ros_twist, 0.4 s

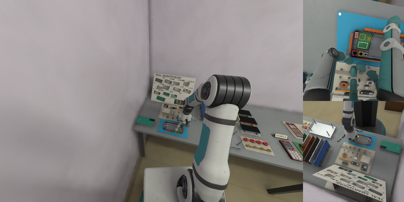R 521 -102 32, 0 0 -100, 88 47 0, 13, tips 0 -14 132, 108 -35 133, 8 11 133, -8 12 133, -113 -37 129. Base. Camera 25 183 780, 73 -2 -69, -3 -100 0

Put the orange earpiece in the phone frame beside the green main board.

twist: {linear: {x: 0.118, y: -0.032, z: 0.000}, angular: {x: 0.01, y: -0.01, z: -1.49}}
gripper: {position: 0.013}
thumb: {thumb_x: 0.000, thumb_y: 0.000, thumb_z: 0.000}
index: {index_x: 0.000, index_y: 0.000, index_z: 0.000}
middle: {middle_x: 0.000, middle_y: 0.000, middle_z: 0.000}
ring: {ring_x: 0.000, ring_y: 0.000, ring_z: 0.000}
little: {little_x: 0.000, little_y: 0.000, little_z: 0.000}
cmd_vel: {linear: {x: 0.000, y: 0.000}, angular: {z: 0.000}}
